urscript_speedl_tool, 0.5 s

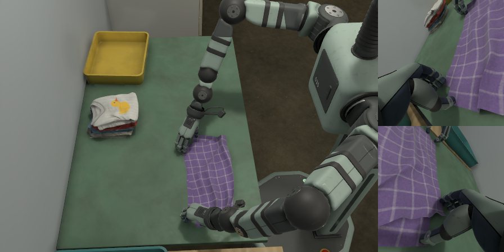R -4 1128 808, -1 100 0, -56 -1 -83, 74, tips 12 -4 104, 17 82 105, 3 82 105, -11 82 102. L 15 1124 506, -12 99 6, 83 13 -54, 32, tips 13 -17 104, 18 -62 105, 3 -61 106, -11 -62 102. Base. Camera 1920, -1 79 62, 100 1 0

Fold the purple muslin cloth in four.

speedl(in_tool([-0.011, -0.002, -0.001, -0.01, -0.01, -0.02]), a=5) # right
rq_move(112) # right
set_thumb([0.001, 0.027, -0.001]) # right
set_index([0.000, -0.031, 0.000]) # right
set_middle([0.000, -0.032, -0.001]) # right
set_ring([0.000, -0.031, 0.000]) # right
speedl(in_tool([-0.005, -0.027, 0.003, 0.00, 0.00, 0.00]), a=5) # left
rq_move(155) # left
set_thumb([0.000, 0.000, 0.000]) # left
set_index([0.000, 0.000, 0.000]) # left
set_middle([0.000, 0.000, 0.000]) # left
set_ring([0.000, 0.000, 0.000]) # left
set_base([0.000, 0.000, 0.000])
